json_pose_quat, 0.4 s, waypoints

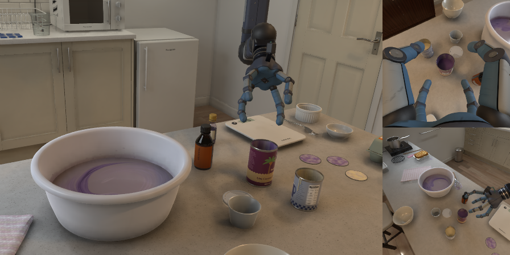R 448 -32 1088, 81 -6 -59, -46 -68 -57, 113, tips 0 -65 147, 64 0 147, 0 64 147, -64 0 147. Base. Camera 1360 -251 1405, -92 4 -38, 2 100 6
{"arm": {"position": [0.448, -0.032, 1.088], "rotation": [0.156, -0.811, 0.368, -0.427], "gripper": 0.113, "thumb": [0.000, -0.065, 0.147], "index": [0.064, 0.000, 0.147], "middle": [0.000, 0.064, 0.147], "ring": [-0.064, 0.000, 0.147]}, "base": [0.000, 0.000, 0.000]}

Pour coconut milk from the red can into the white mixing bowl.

{"arm": {"position": [0.448, -0.031, 1.088], "rotation": [0.157, -0.811, 0.368, -0.427], "index": [0.065, 0.000, 0.147], "middle": [0.000, 0.065, 0.147], "ring": [-0.065, 0.000, 0.147]}, "base": [0.014, -0.097, 0.207]}
